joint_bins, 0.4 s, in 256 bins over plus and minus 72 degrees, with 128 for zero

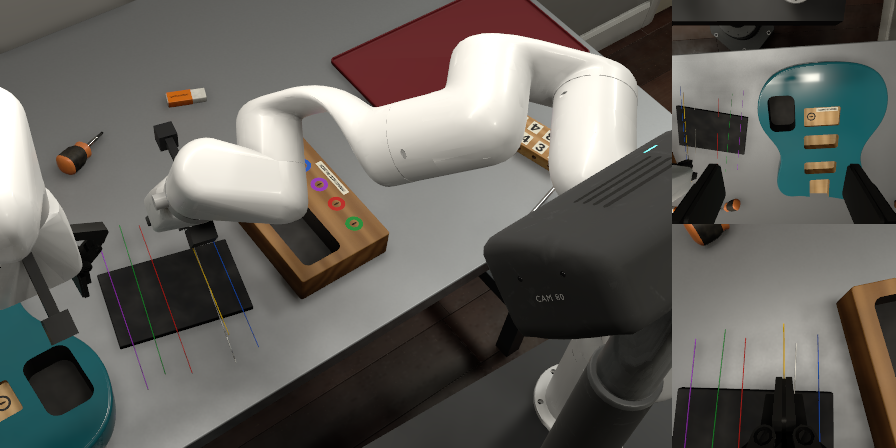R joints 62 15 -15 110 -29 42 76, 503 58 83, 46 -7 -88, -15 -99 0, 0. L joints 58 -45 -28 119 -20 101 -147, 338 299 288, 0 0 -100, 0 100 0, 89. Camera -248 387 1164, 47 -37 -80, -54 -84 7

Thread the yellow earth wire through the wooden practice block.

116 101 129 156 148 114 63 0 128 128 128 128 128 128 128 255
